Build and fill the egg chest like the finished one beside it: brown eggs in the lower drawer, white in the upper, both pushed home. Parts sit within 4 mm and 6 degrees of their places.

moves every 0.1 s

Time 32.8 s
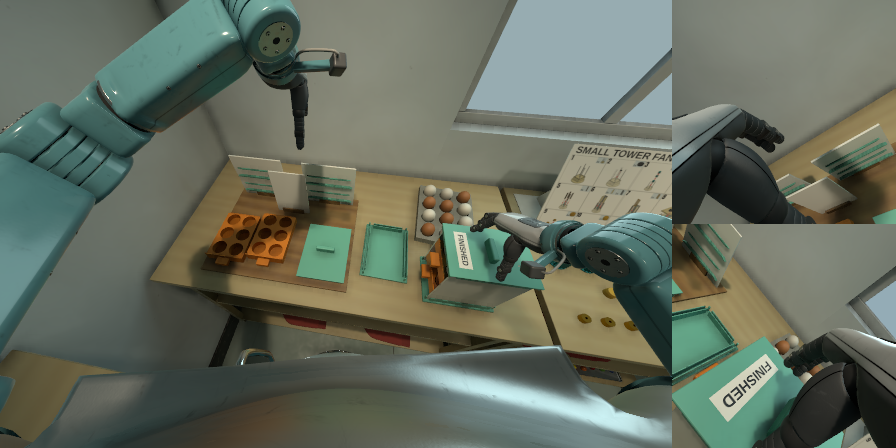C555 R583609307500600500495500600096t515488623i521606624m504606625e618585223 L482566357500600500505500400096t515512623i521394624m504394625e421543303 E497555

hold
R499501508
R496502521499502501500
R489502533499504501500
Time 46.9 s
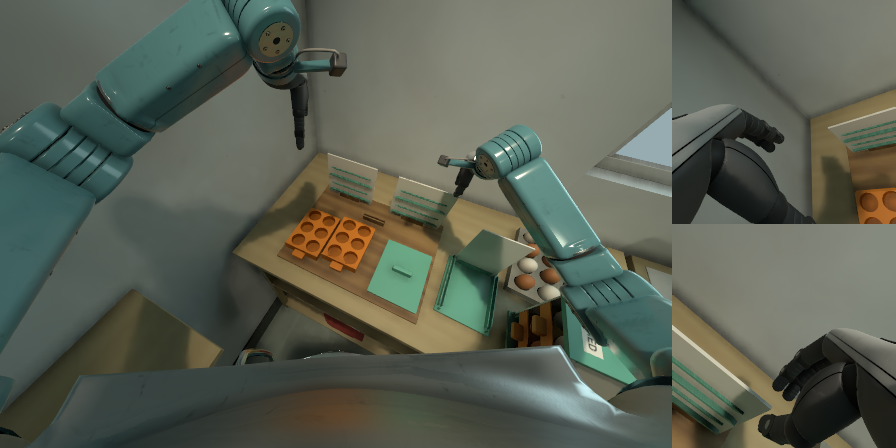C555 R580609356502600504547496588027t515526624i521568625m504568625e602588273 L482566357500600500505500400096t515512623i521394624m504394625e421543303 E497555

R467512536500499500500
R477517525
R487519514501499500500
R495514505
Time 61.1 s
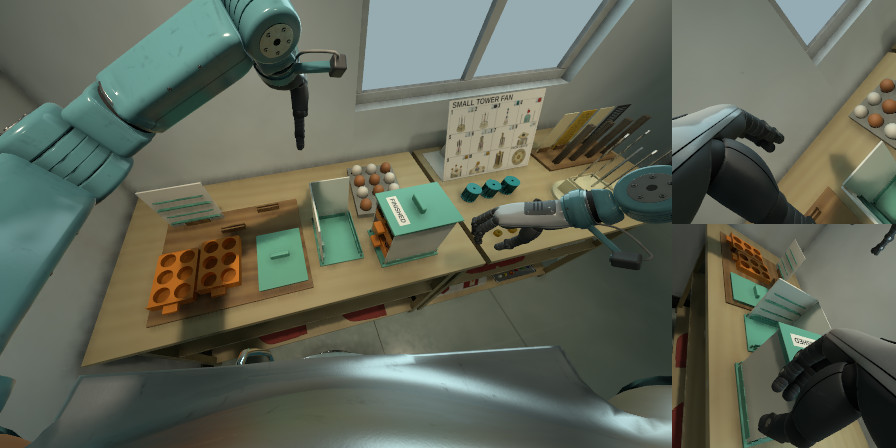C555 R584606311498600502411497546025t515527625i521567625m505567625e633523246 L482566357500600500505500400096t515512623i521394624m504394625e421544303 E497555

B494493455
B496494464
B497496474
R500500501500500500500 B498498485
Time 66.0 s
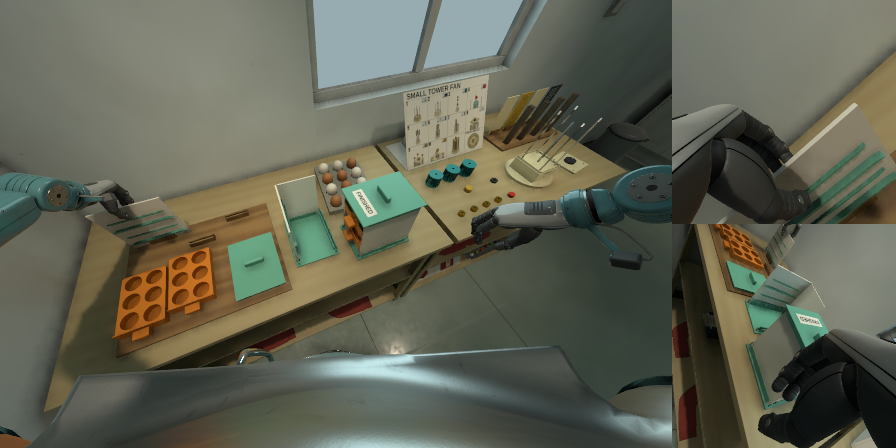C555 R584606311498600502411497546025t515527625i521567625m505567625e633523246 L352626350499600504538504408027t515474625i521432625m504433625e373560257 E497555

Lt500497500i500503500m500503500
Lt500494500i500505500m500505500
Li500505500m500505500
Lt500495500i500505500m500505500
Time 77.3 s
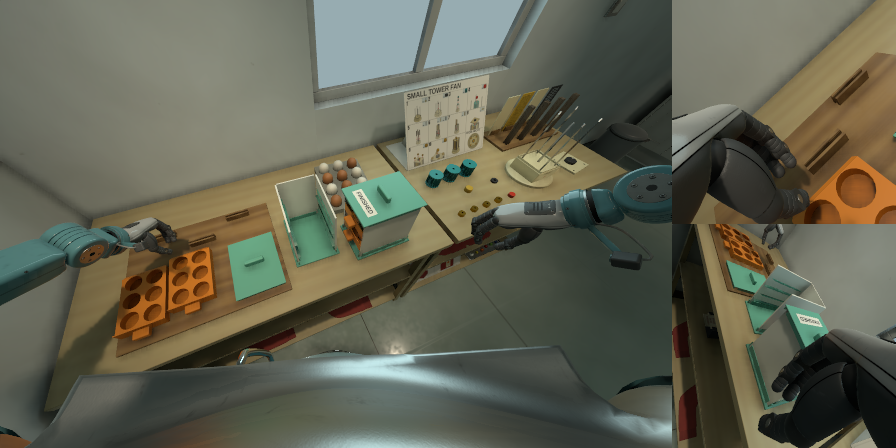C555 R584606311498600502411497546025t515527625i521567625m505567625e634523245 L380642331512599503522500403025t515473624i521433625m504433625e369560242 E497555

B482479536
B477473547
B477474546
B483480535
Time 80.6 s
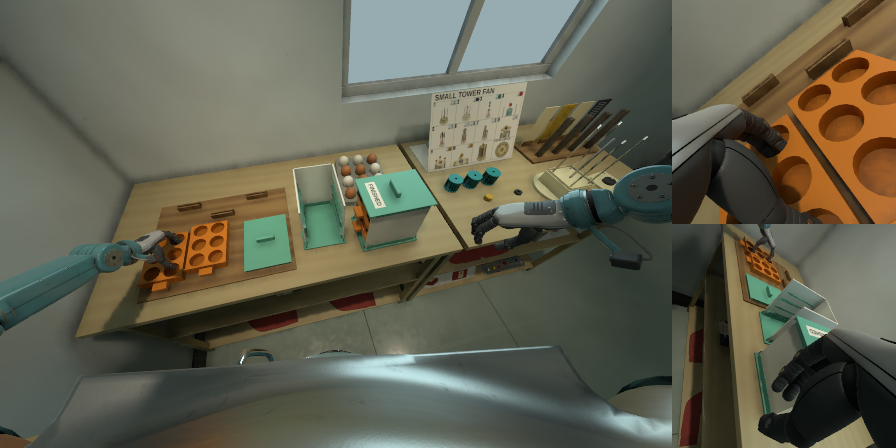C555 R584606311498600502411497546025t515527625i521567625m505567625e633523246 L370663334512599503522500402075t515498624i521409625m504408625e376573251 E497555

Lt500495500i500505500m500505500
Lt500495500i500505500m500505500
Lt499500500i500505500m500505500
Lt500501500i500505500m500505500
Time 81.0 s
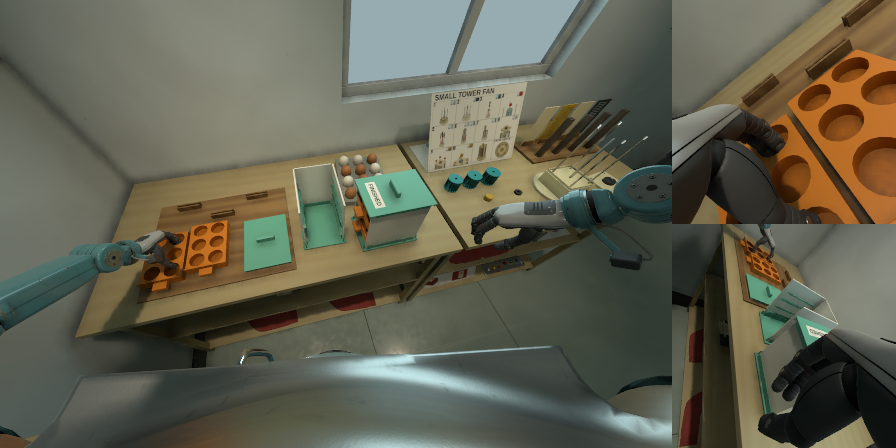C555 R584606311498600502411497546025t515527625i521567625m505567625e633523246 L370663334512599503522500402065t515495624i521415625m504415625e376573251 E497555

Li500501500m500505500
Li500499500m500505500
Lt500499500i500501500m501500500
Lt501485500i500509500m500503500
Lt502470497i499519498m500508499
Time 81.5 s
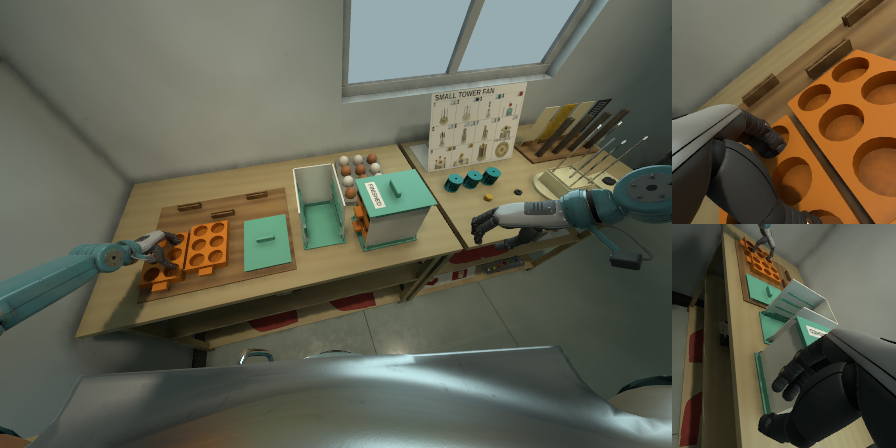C555 R584606311498600502411497546025t515527625i521567625m505567625e633523246 L370663334512599503522500402063t515495624i521417625m504417625e376573251 E497555

L500499500t502461494i499524496m500513498
L500494500m500513497
L499487500t502461493i500526495m500515497
L499484500
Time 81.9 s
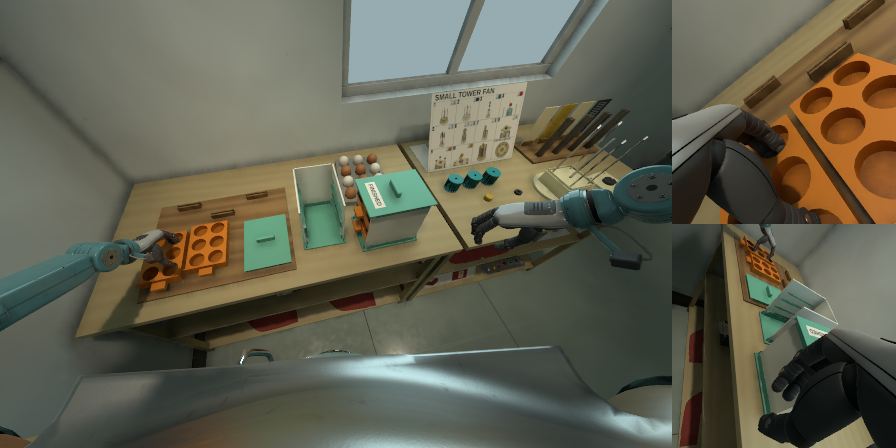C555 R584606311498600502411497546025t515527625i521567625m505567625e633523245 L370660334512599503522500402060t515493625i521418625m504418625e375571250 E497555

L500485500t503461492
L500491500
hold
hold
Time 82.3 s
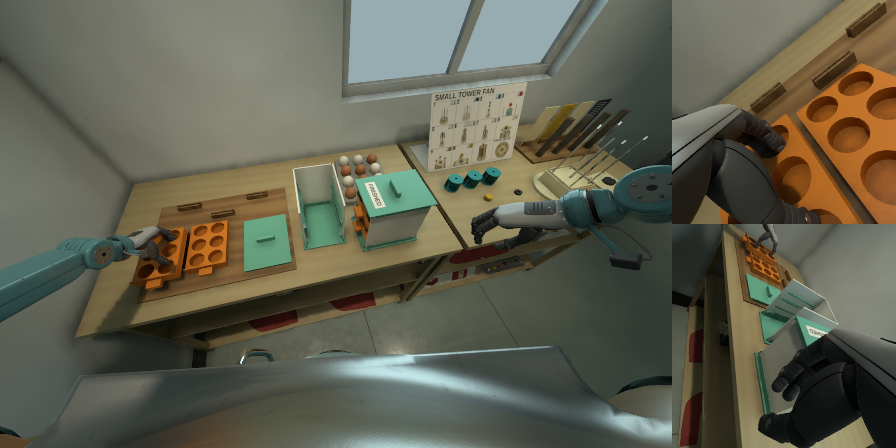C555 R584606311498600502411497546025t515527625i521567625m505567625e633523246 L370656334512599503522500403060t515493625i522419625m504418625e374569249 E497555

L502493500
L505486499
L512484499500501500500
L521486498
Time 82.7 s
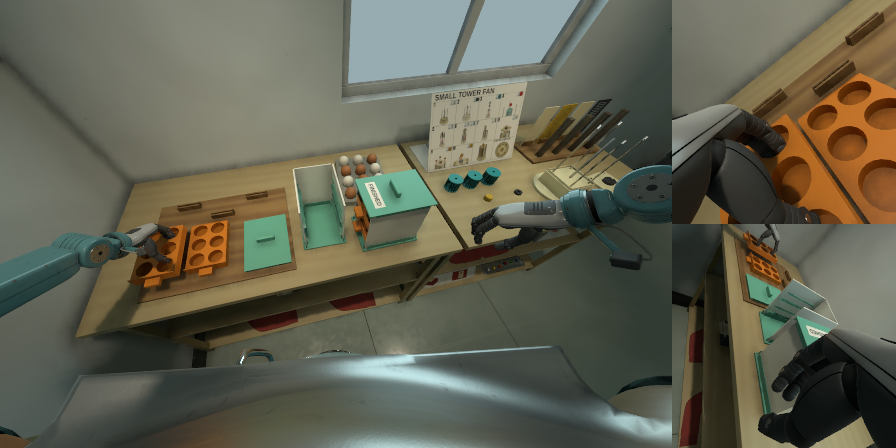C555 R584606311498600502411497546025t515527625i521567625m505567625e633523246 L373652334512599503522500402060t515493625i522419625m504418625e372567247 E497555

L535489497
L547493496499501501500
L553497495
L555499495500500500500
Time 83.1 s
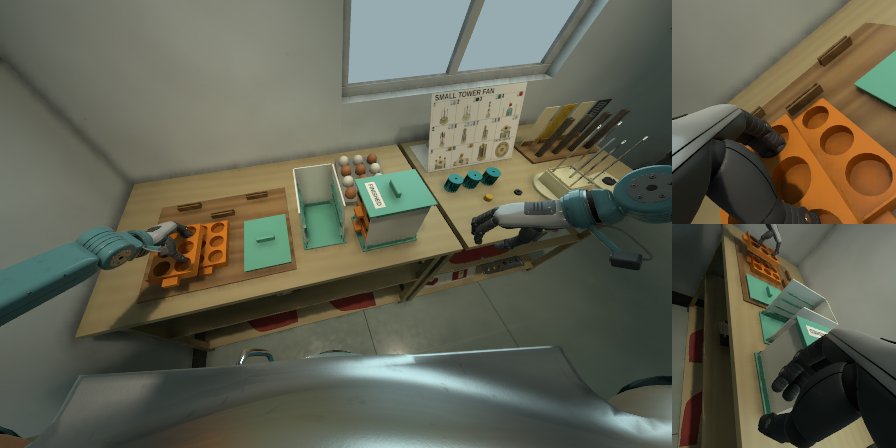C555 R584606311498600502411497546025t515527625i521567625m505567625e633523246 L390649332511599502521499402060t515493625i522419625m504418625e372568245 E497555

L556500494e508516502
L556500493500500500500e510517504
L555501492e513520505
L555501490500501500500e516523505
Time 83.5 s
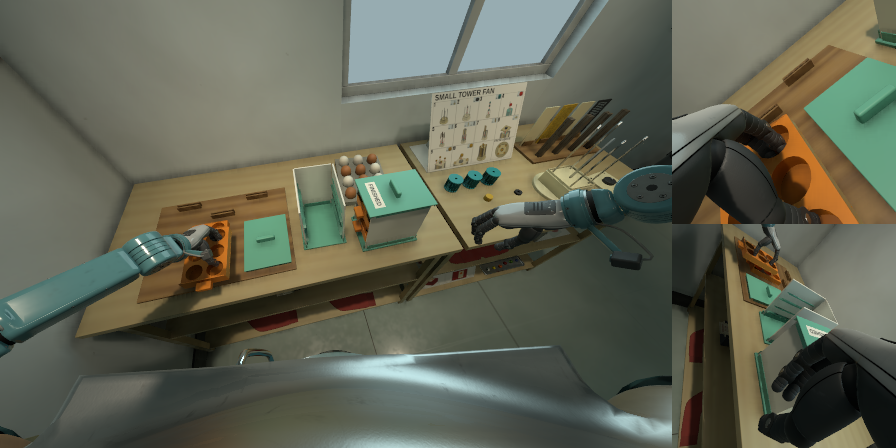C555 R584606311498600502411497546025t515527625i521567625m505567625e633523246 L414649329511599502521500402060t515493625i522419625m504418625e377576246 E497555

L555501490e518524506
L555501490500501500500e521525508
L555502489e524525509
L555502489499501500500e527525510
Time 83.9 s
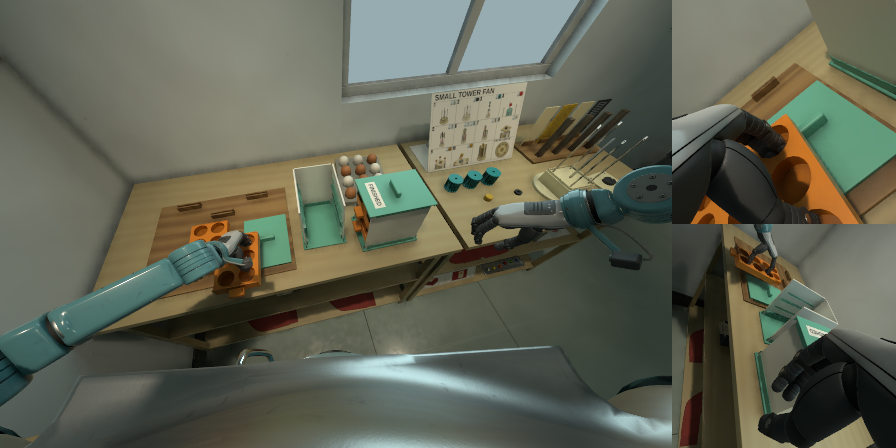C555 R584606311498600502411497546025t515527625i521567625m505567625e633523246 L435649325511599502520500402060t515493625i522419625m504418625e385587249 E497555

L554504489499502500500e530526510
L554505490e533526509
L555506490500501500500e537524509
L555505491e540521510
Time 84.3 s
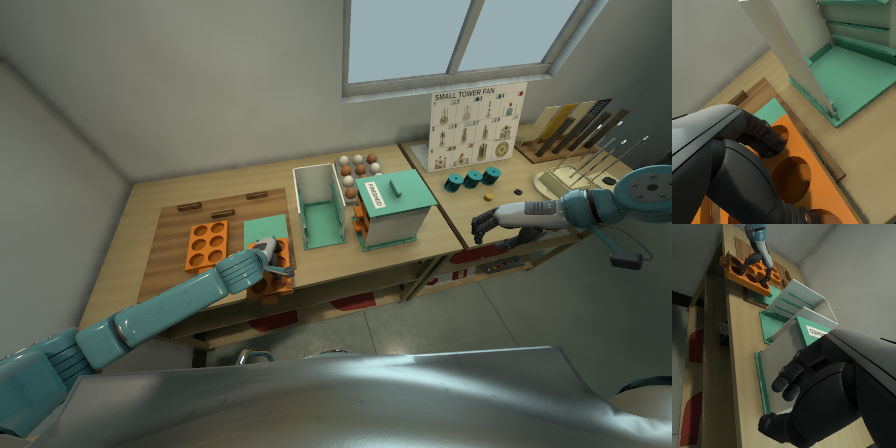C555 R584606311498600502411497546025t515527625i521567625m505567625e633523245 L458651320511599502518499402060t515493625i522419625m504418625e399597253 E497555

L555505492500501500500e542519510
L555505494e545517510
L555504496499500501500e547514511
L554503498e549510512
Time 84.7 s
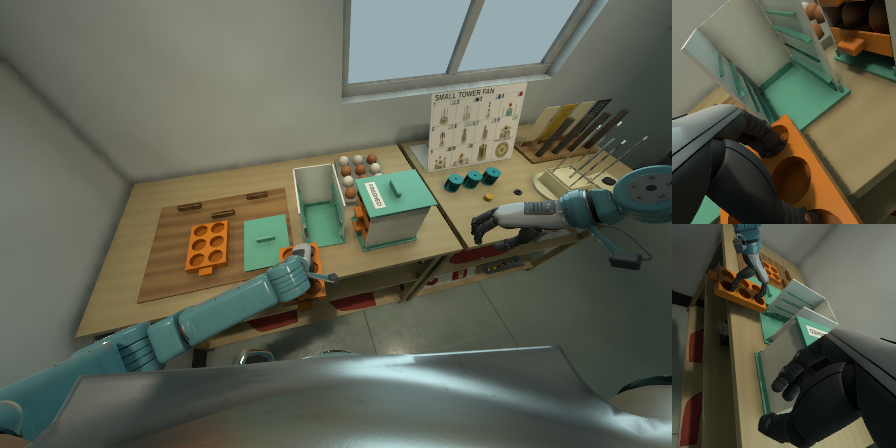C555 R584607311498600502411497546025t515527625i521567625m505567625e633523246 L484654317510599501518499402060t515493625i522419625m504418625e419605257 E497555

L550501503e546506512
L542500508500499500500e541501512
L525500514
L511499517
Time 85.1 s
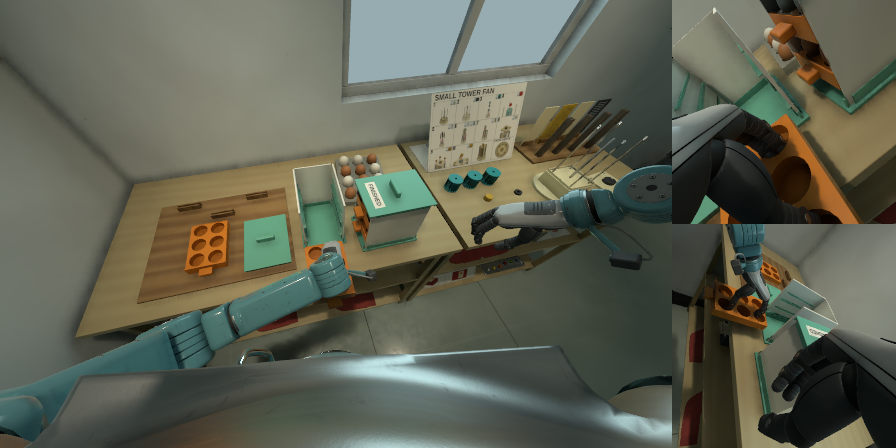C555 R584607311498600502411497546025t515527625i521567625m505567625e633523246 L501654320510600501519499402060t515493625i522419625m504418625e435606262 E497555

L503499512
hold
hold
hold
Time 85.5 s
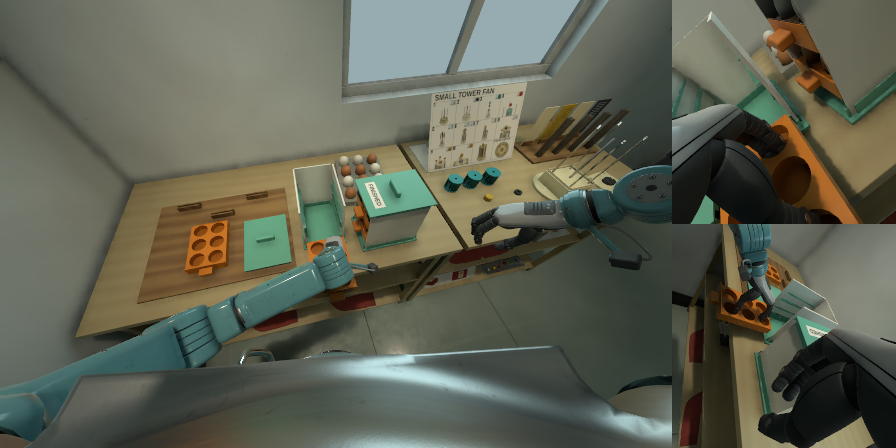C555 R584607311498600502411497546025t515527625i521567625m505567625e633523246 L502654323510600501519499402060t515493625i522419625m504418625e437605264 E497555

L499500506
L498499512
L498499516499499500500
L497500516
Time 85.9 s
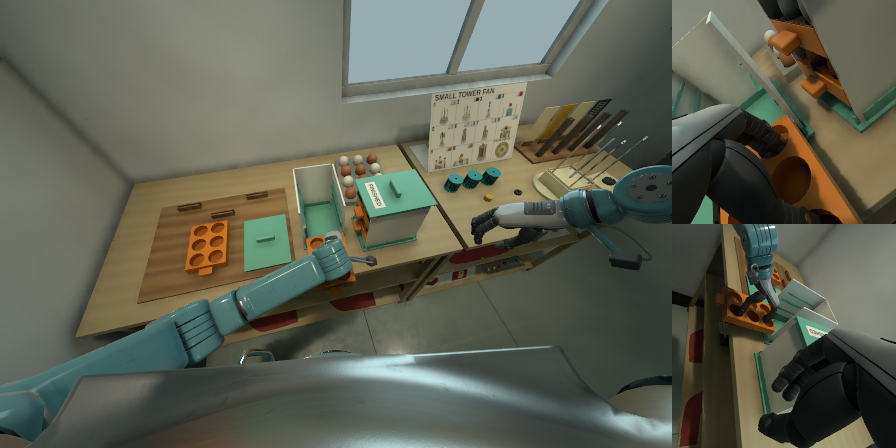C555 R584607311498600502411497546025t515527625i521567625m505567625e633523246 L502654328510600500519498402060t515493625i522419625m504418625e438604266 E497555

L497500517500500500500
L496499518
L495499522
L494499527
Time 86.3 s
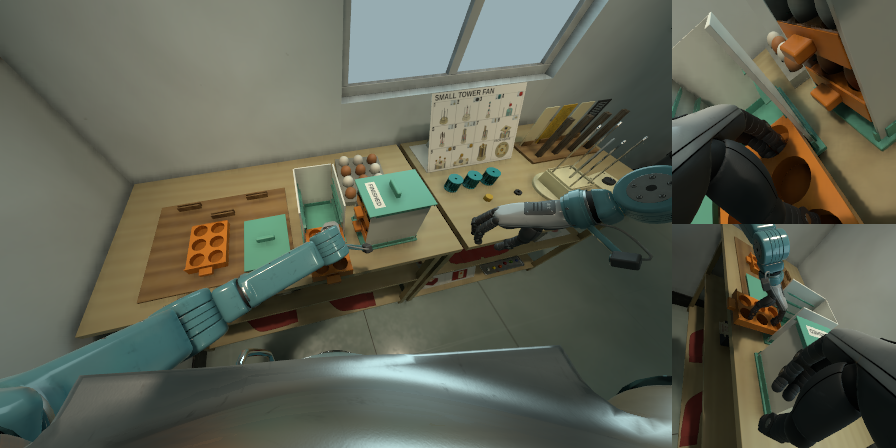C555 R584607311498600502411497546025t515527625i521567625m505567625e633523246 L500654337510600500519498402060t515493625i522419625m504418625e439602269 E497555

L494500529e504489517
L494500530
L494500531
L494499530
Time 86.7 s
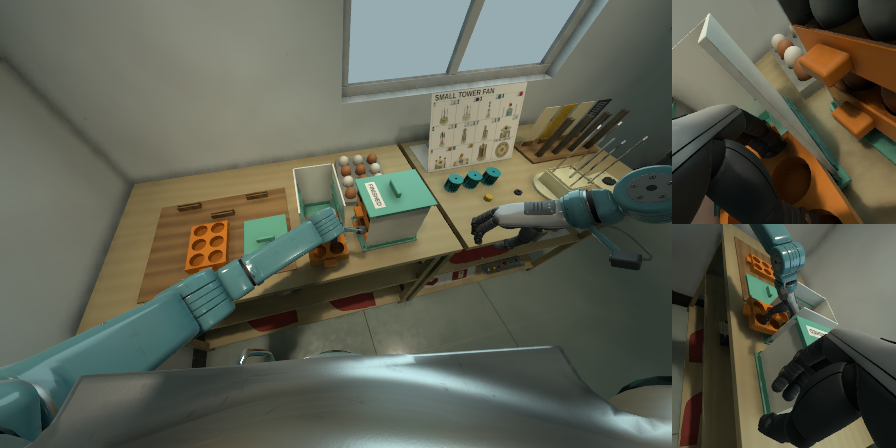C555 R584606311498600502411497546025t515527625i521567625m505567625e633523246 L497654350510600500519498402060t515493625i522419625m504418625e442597276 E497555

L495499525
L496501519t502470496i499519497m501511498
L498501511t500490500i499507500m500504500
Lt500501500i500499500m500499500
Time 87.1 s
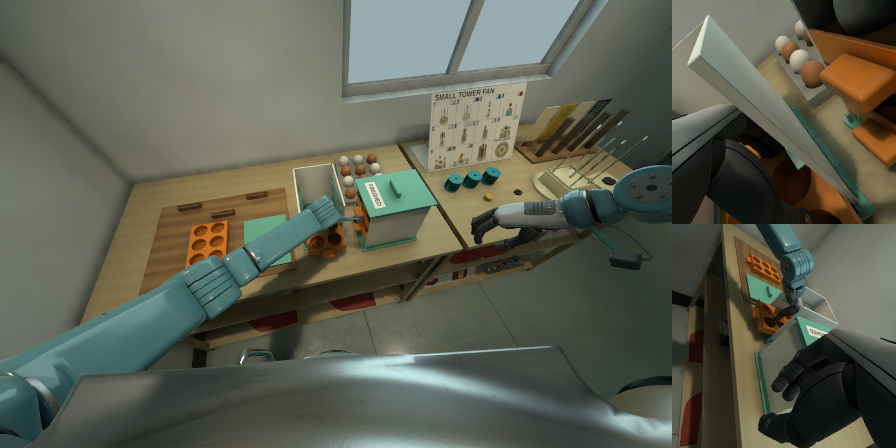C555 R584606311498600502411497546025t515527625i521567625m505567625e633523246 L496654357510600500519498402062t515495625i521418626m504418626e445593280 E497555

Lt500501500i500499500
Lt500501500i500498500m500498500
Lt500501500i500498500m500498500
Lt500504500i500494500m500494500
Lt500506500i500490500m500490500
